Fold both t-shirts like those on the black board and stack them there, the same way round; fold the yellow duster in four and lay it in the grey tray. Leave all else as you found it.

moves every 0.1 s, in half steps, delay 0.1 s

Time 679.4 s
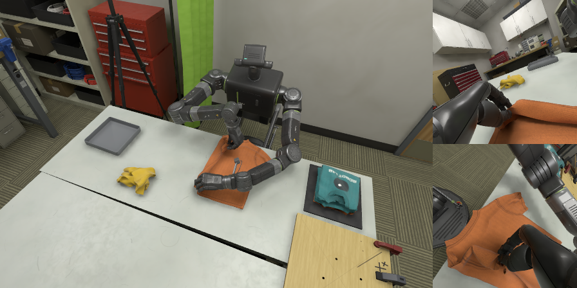C547 R529737475462591516580542457000t515539625i522549625m506549626r487547622l473549609e461709505 L491743418443578525582557510000t515461625i524447626m504447626r487452622l472451609e599729453

R524526493e521494487 L510506498505500512500
R524524493502500504500e519480487 L510504498505500512500
R522522493502500506500e519482487 L508504500503500512500
R516516495 L506502500502500508500
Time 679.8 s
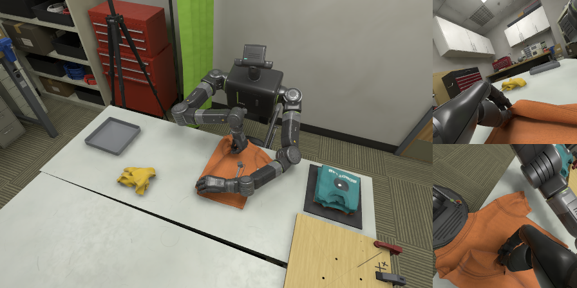C547 R534743473458589518578545457000t515539625i522549625m506549626r487547622l473549609e466708502 L493744417436572527577563512000t515461625i524447626m504446626r487452622l472451609e600733454

hold
hold
L500496504500500500500
hold
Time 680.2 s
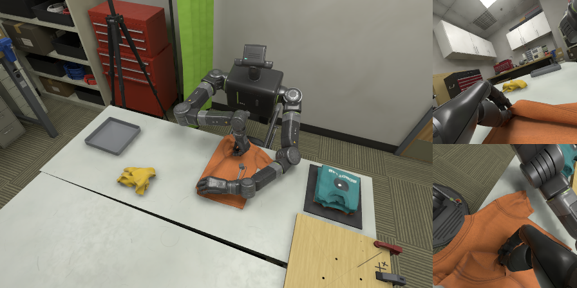C547 R536745472457588518577547458000t515539625i522549625m506549626r487547622l473549609e468707501 L493745417434569528574566513000t515461625i524447626m504446626r487452622l472451609e600735455

hold
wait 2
R498498504 L496498502
hold
R498498502
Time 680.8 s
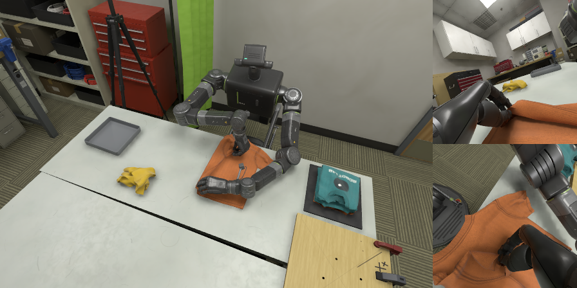C547 R536745473457588518578547458000t515539625i522549625m506549626r487547622l473549609e468707501 L493745417434569528574566513000t515461625i524447626m504446626r487452622l472451609e600735455

hold
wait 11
Rt503528487i497484493m499492495r500502500l499502500 L500496504498500498500t503471486i496516493m500509495r500498500l500498501
R500498502498500498500t502511495i499499499m498504499r499511501l498509501 L502494502498500496500t501488494i498503497m500498497r499490501l498491502
R500496502498500496500t500490500i500516501m498515500r499523502l498519501 L502494502498500494500t500510499i499488500m500489499r499480500l499482501
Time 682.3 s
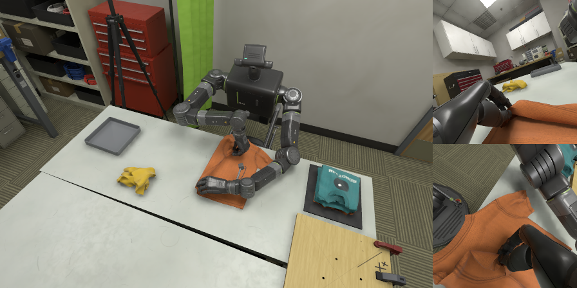C547 R536745473457588518578547458000t515539625i522549625m506549626r487548622l472549609e467707501 L493745417434570528575566513000t515461625i523447626m504446626r487452622l472450609e600735455

R500496502498500496500t500483500i499520501m499519501r500517500l500519500 L502496502498500494500t500518500i499485500m500487499r500479500l500481500
R500496502498500496500t501480500i499520499m500515499r502509499l501511499 L500496502498500494500t500521501i498483499m500485500
R500496502498500496500t500489500m500510499r501506498l501507499 L502494502496500494500t500511500i499491499m500491500r501493499l501493499
R500496502498500496500i500504499m500504499l501505499 L502494502496500494500t500503500l501496499
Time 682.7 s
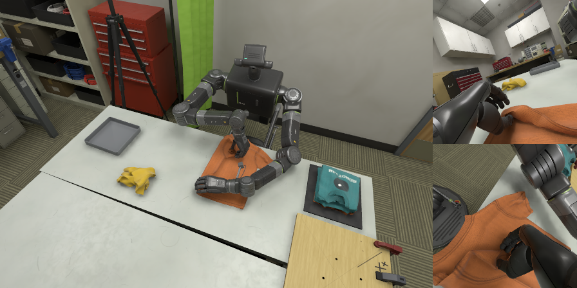C547 R536745473459590517579544457027t515525624i521567626m504567626r487567622l471569610e466708501 L493745417437573527577563512028t515475624i521432626m504433625r487430622l471430610e600733454

R500496502498500496500r500504500l501504500 L502494502
R500498502498500496500t500501500 L502496502498500496500e498484494
R500498502498500494500 L500496502496500492500e500480494
R498496504495500488500 L498494504491500482500
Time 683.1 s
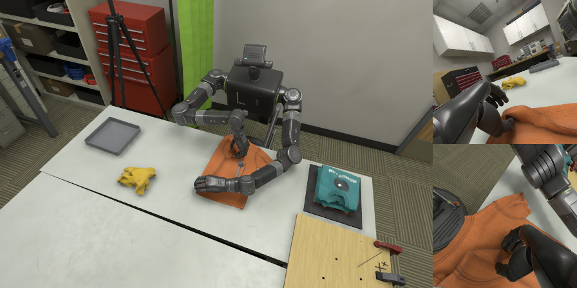C547 R536745472462591516580541457035t515522624i521572625m504571625r488572622l472574609e465709502 L493744417439575526579560511035t515478624i521428625m504428625r487428621l472426609e601731453

R496496506491500480500 L496494506487500469500
R494496506489500475500 L496492506486500463500
R496496506489500473500 L494492508484500461500
R496498506489500473500 L494494508484500463500
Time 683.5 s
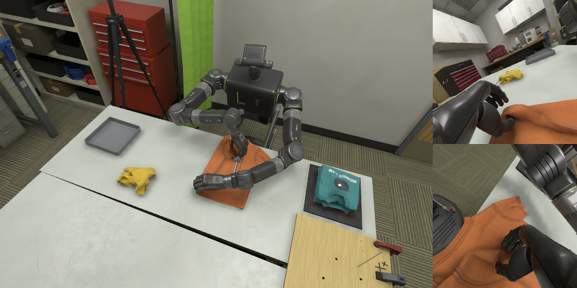C547 R536744473472595511584530455034t515522624i521572625m504571625r488572622l472574609e460712507 L493744417453586520588546507035t515478624i521428625m504428625r487428621l472426609e600723451

R496498506489500473500 L494496506484500461500
R496498506489500473500 L494496506484500461500
R498498506491500476500 L496496506484500463500
R502500502493500482500 L502496504487500471500
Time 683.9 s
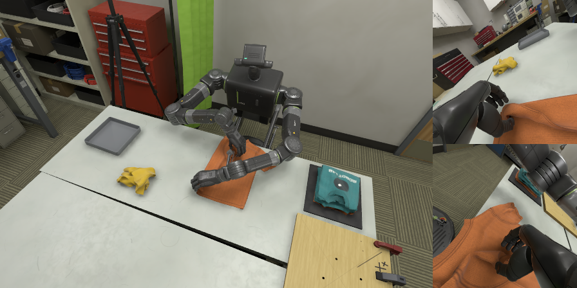C547 R536744473490599504588511453034t515522624i521572625m504571625r488572622l472574609e453719514 L493744418477597510597523503035t515478624i521428625m504428625r487428621l472426609e595712449

R508502498495500488500 L508498498491500482500e480470501
R512502497494500490500 L510500496495500486500
R514502497496500490500 L510500496495500488500
R512502499496500490500 L510500500495500488500
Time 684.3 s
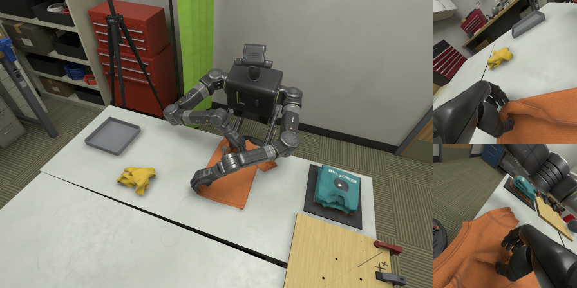C547 R537745473500600499588499453034t515522624i521572625m504571625r488572622l472574609e451723518 L494745417493600503600507502035t515478624i521428625m504428625r487428621l472426609e591705449

R514502499496500490500 L510500500495500488500
R514502499496500492500 L510500498495500486500
R514502499496500492500 L510502498495500486500
R512504497496500490500 L510502498495500486500
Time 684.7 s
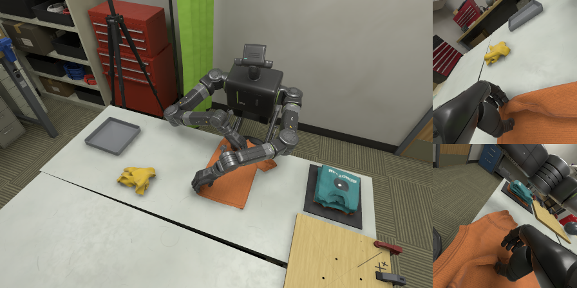C547 R540746472507600497588492453034t515522624i521572625m504571625r488572622l472574609e451726519 L496745416501600500600499502035t515478624i521428625m504428625r487428621l472426609e589703450

R512502497494500490500 L512502499495500488500
R514502497 L514500497496500492500
R518500497498500498500 L516500497
R520500495 L520498495498500498500
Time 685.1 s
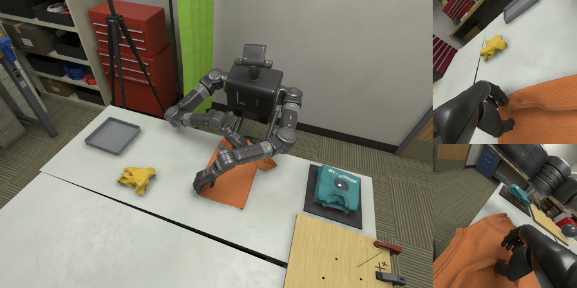C547 R542746471513599494587486454034t515522624i521572625m504571625r488572622l472574609e452729520 L498746416509599496600491502035t515478624i521428625m504428625r487428621l472426609e587701450

R520498493 L520500495
R518498495 L520498493498500498500
R518500495 L518500495
R518500495498500498500 L518498495
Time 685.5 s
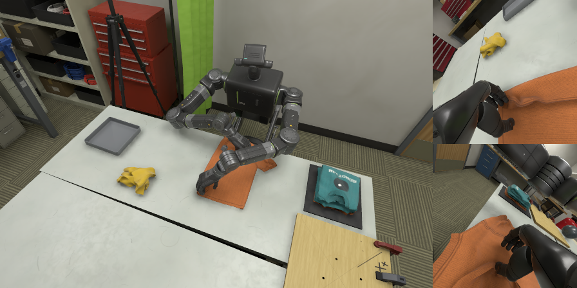C547 R546747470513599495587486454034t515522624i521572625m504571625r488572622l472574609e455729518 L502746414511599495599489502035t515478624i521428625m504428625r487428621l472426609e590701449

R518500493 L520500495500500498500
R518500495 L520500495
R518500495 L518500495
R518498495 L518498495498500498500
